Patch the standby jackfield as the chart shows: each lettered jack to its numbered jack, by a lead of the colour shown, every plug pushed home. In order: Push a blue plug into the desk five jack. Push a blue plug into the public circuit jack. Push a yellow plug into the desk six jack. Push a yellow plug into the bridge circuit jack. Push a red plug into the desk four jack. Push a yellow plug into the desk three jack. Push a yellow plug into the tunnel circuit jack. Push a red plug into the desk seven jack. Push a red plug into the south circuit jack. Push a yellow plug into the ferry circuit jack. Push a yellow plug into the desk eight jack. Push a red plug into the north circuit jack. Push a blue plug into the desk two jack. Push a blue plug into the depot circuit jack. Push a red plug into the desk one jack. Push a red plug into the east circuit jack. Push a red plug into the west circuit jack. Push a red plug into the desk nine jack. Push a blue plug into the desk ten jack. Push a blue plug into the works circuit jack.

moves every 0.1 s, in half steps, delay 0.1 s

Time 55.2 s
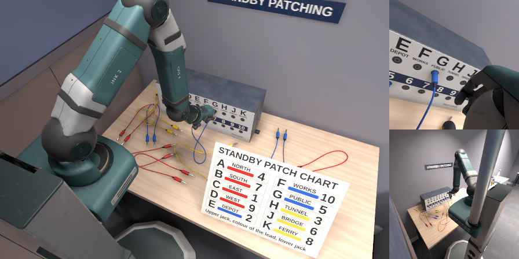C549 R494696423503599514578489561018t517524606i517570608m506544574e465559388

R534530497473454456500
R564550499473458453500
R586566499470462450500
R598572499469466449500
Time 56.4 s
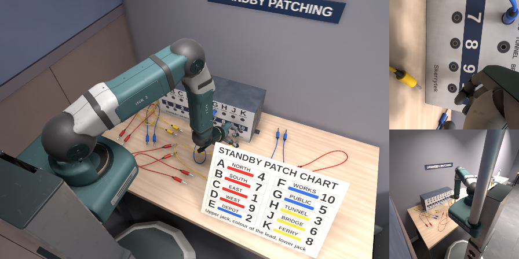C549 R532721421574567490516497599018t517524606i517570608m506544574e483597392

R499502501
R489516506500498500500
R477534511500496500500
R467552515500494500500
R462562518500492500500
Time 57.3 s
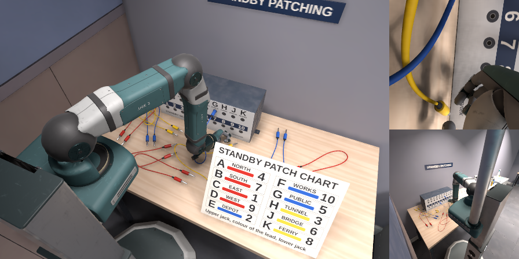C549 R524737425574567494510497599018t517524606i517570608m506544574e481612397

R497518500
hold
hold
R499502501500500500500t502504501i500495500
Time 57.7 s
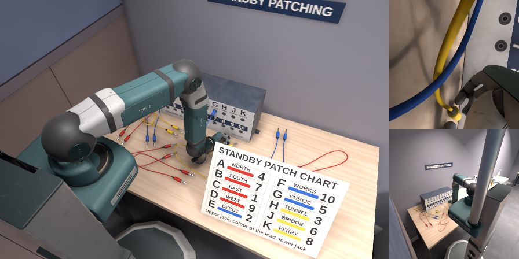C549 R523741426574567495510497599017t515525606i517570608m506544574e481615397

hold
hold
Rt502503500i501495500
Ri501495500
Rt502502500i501495500
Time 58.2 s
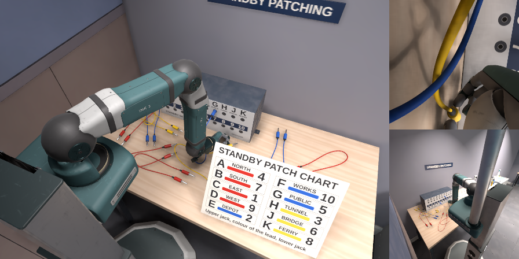C549 R523741426574567495510496599012t516528606i517565608m506544574e481615397

Rt502503500i501495500
Rt501503500i500495500
Rt501504500i500495500
Rt501500500i500497500
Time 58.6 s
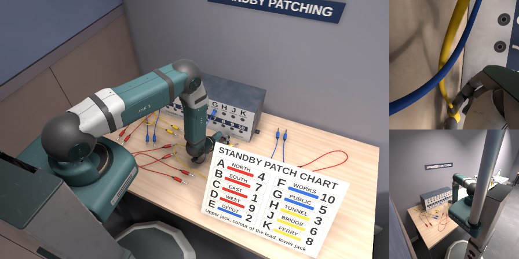C549 R523740426574567495510496599007t517530606i518561608m506544574e481615397

Rt501500500i500498499m500500499
Rt501502498i501496497m500500497
Rt501504498
Rt501505499i501495498m500500497
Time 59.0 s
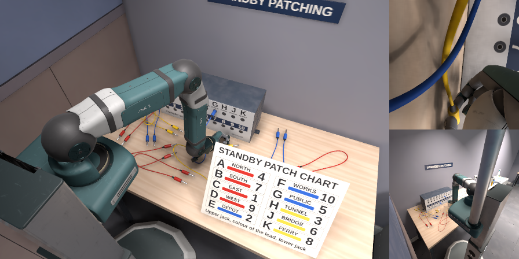C549 R523740426574567495510496599006t517531606i518559608m506544573e481615397

Rm500500497
Rm500500497
R500504497i501494498m500500497
hold
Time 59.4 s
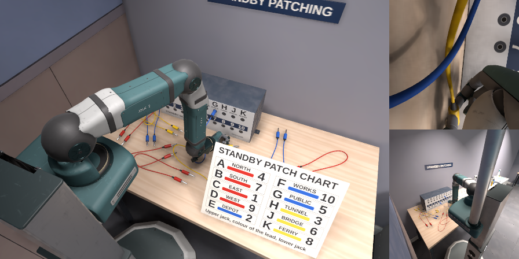C549 R523740426574567495510496599004t517533605i518559608m507544569e481615397

Rm500500497
hold
Rt501507497i502490495m500500497
Rt502514493i504484490
R501496499t503520489i505479486m500501499
R500476497m500501499
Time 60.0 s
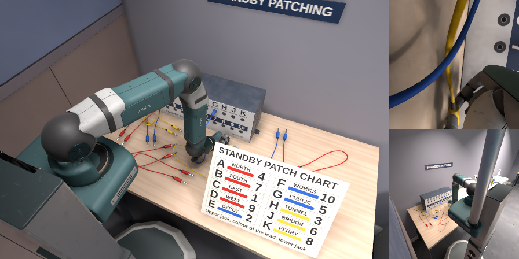C549 R523740426574567495510496599003t517534606i518559608m507544565e481615397

R497452494496498499500i505479485m500501499
R485432484486490494500t501516491i504482488m500501498
R470428470473482490500t501512493i503486491m500501497
R456434453458472486500m500500498
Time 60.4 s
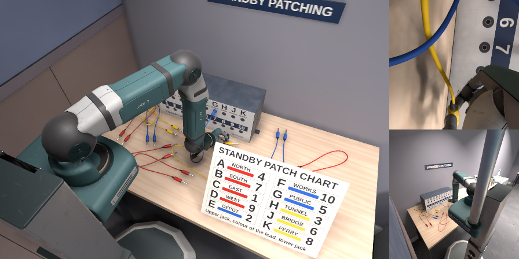C549 R521731424575565494507501600004t518533606i518559609m507545563e481605397

R446442443448464484500t501515492i503483489
R439448442446458483500t501517491i503481488m500500501
R437454453449454483500t502519489i504480486m500500501
R436464476452450486500t502521488i504478484
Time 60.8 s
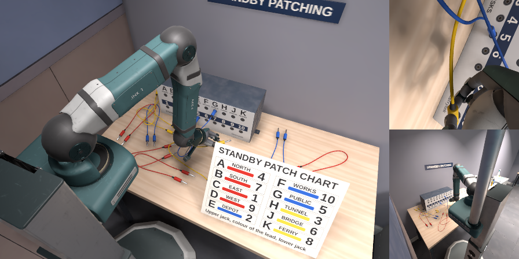C549 R510718414584554494484535592004t518534606i520558609m507545562e477588396

R435476500456446487500t502521487i504478483
R432488525460442486500
R432498542465442487500
R436504558469442489500
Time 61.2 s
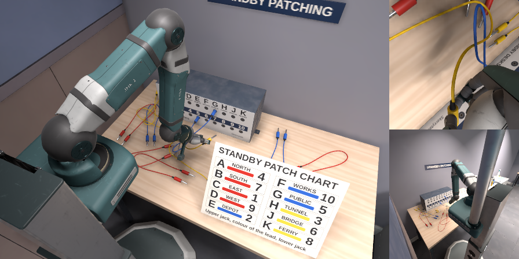C549 R496712414588545513458564564004t518533606i518558609m507545562e470580399

R450506566476448490500
R481508572484466493500
R508510574492482497500
R524510569497492500500t503523486
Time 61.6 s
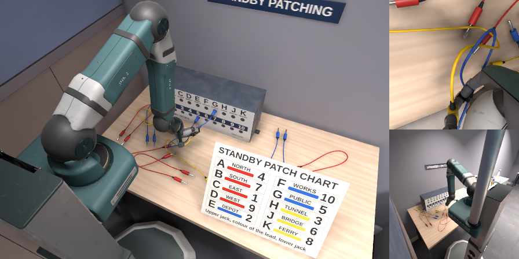C549 R487713428583542536446577534004t518534606i518558609m507545562e461578406

R525512562
R521520550500498500500
R515528535t502520488i504479486
R507538518t502517491i504482489
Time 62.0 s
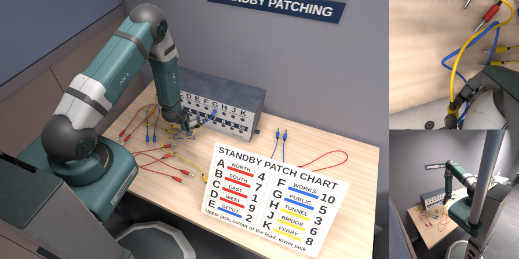C549 R492716441582543539445578530004t518534607i518559609m507545562e460582408

R501544507t501513493i502486491m500500499
R499544501t501511494i502487492
R499534501
R499518501m500500501
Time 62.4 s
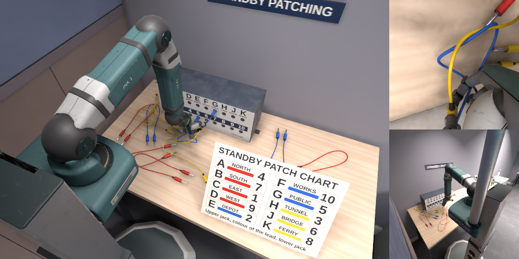C549 R493725444582543539445578530002t517534606i523557609m507545562e461590411

hold
hold
hold
hold
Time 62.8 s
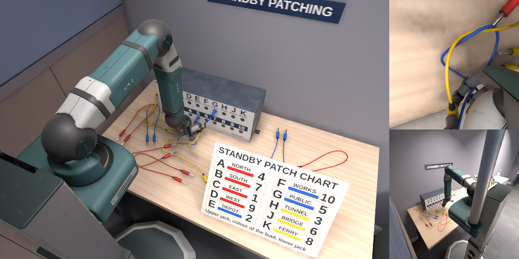C549 R493727444582543539445578530003t517534606i521558609m507545562e461593411

R501500499503500497500
R501500499507500496500
R503500500509500494500
R503502500509500494500
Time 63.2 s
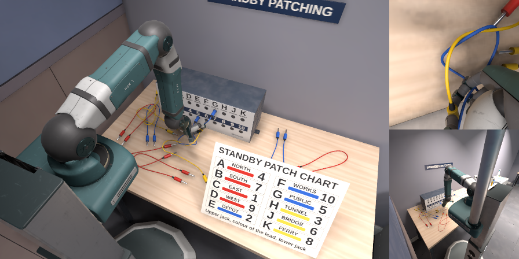C549 R493727444582540540446578533003t517534606i521558609m507545562e461593411

R503502500509500494500
R501500501507500496500
hold
R501500501
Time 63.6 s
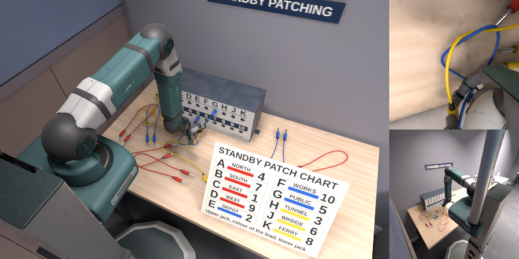C549 R494727444584535542449578537003t517534606i521558609m507545562e462596412

R504502504
R506502509
R507500513
R507498513
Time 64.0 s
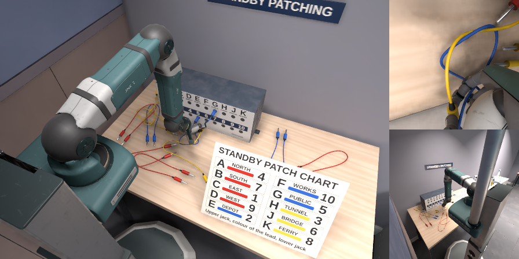C549 R494727446584535542449578537003t517534606i521558609m507545562e462596412

R506500509t502512495i500487492
R504500504501500499500t502514493i500485490
Rt503516491i501483488
Rt504519489i503480486
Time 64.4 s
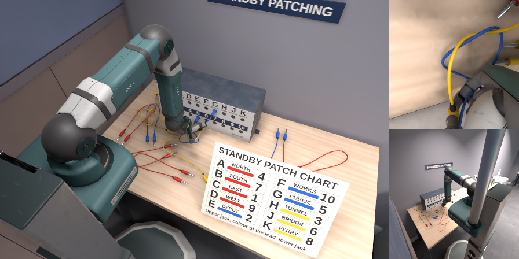C549 R495727447584534543449578537003t516534606i519558610m507545562e462597412

Rt505521488i504479485
Ri504478484
R503496503t504517491i503482488
R501494504t504514493i503484490
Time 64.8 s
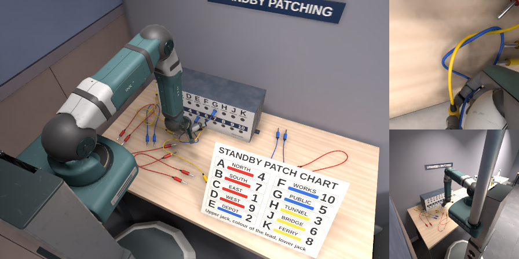C549 R495727447584534543449578537003t515534606i518558610m507545562e462597412

R500494506501500501500t504513494i503486491
R500494506t504511495i503487492
R501494504t504510495i503488493
Ri501489493
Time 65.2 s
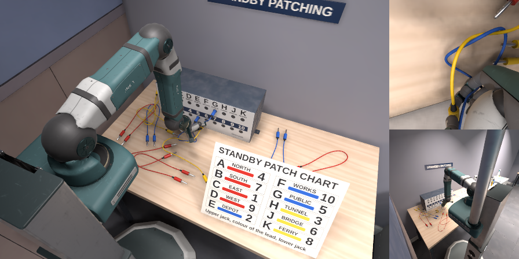C549 R494727447583535543449578536002t516534606i523557610m507545563e461596412

Rt502508496i496491494
Rt502508497
Ri501490494
hold
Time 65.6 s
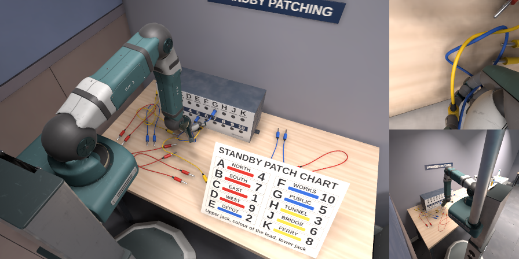C549 R494727447583535543449578536003t517534606i520558610m507545563e461596412

hold
Rt502508496
Rt502510495i502488493
Rt503517491i503482488m500499502
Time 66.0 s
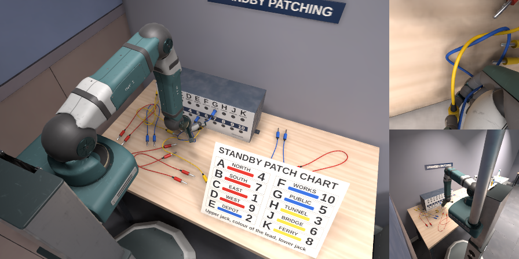C549 R494727447583535543449578536004t517534607i519558610m507545563e461596412

R503498503t504523486i504477483m500499501
R506498509501498499500
R513496516501496496500i504477482m500501499
R514496517500494494500
